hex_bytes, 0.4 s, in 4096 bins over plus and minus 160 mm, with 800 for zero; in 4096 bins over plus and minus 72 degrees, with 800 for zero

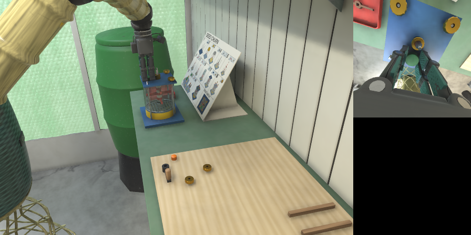R -136 365 1050, 0 100 0, 23 0 -97, 27. Base. Camera 555, -3 47 88, 100 6 0

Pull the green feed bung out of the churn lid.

8327FD5DA800800800FF9800800800
